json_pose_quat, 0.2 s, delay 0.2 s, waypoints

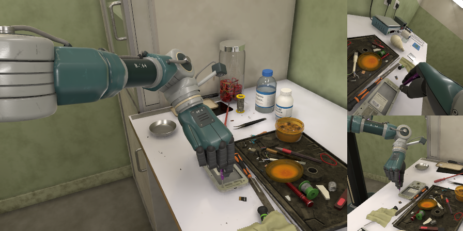R 617 -340 55, 11 -11 -99, 13 -98 13, 0, tips 17 41 124, 16 59 125, 7 45 62, -10 43 56, -22 42 51. Camera 398 -757 447, 26 83 -49, 94 -33 -8
{"arm": {"position": [0.617, -0.340, 0.055], "rotation": [0.060, 0.995, 0.069, 0.050], "gripper": 0.000, "thumb": [0.017, 0.041, 0.124], "index": [0.016, 0.059, 0.125], "middle": [0.007, 0.045, 0.062], "ring": [-0.010, 0.043, 0.056], "little": [-0.022, 0.042, 0.051]}}

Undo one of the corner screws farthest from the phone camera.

{"arm": {"position": [0.614, -0.340, 0.053], "rotation": [0.049, 0.960, 0.271, 0.060], "thumb": [0.017, 0.052, 0.120], "index": [0.018, 0.047, 0.121], "middle": [0.007, 0.045, 0.063], "little": [-0.021, 0.042, 0.051]}}
